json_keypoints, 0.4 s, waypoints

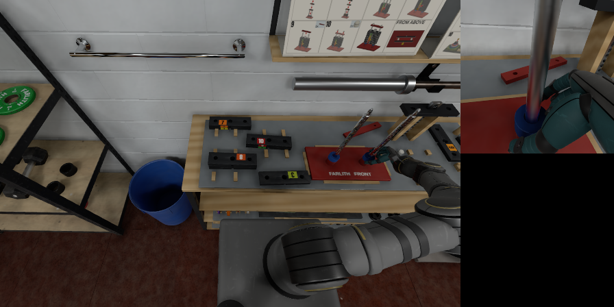R 454 -406 76, 34 50 -80, 81 -58 -2, 38, tips 13 5 105, 13 74 106, 5 37 62. Base. Head 0 57. Camera 10 156 787, 54 0 -84, 0 -100 0
{"arm": {"points": [413.6, -466.1, 171.9, 430.5, -389.3, 76.6, 477.9, -423.0, 75.6], "thumb": [12.9, 4.5, 104.6], "index": [12.9, 73.7, 105.6], "middle": [5.3, 36.8, 62.1]}, "base": [0.0, 0.0, 0.000], "head": [0.001, 0.998]}

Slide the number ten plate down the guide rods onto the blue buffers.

{"arm": {"points": [383.3, -478.0, 222.9, 399.8, -401.3, 127.5, 447.1, -434.9, 126.3], "thumb": [12.9, 4.3, 104.6], "middle": [5.3, 36.6, 61.9]}}
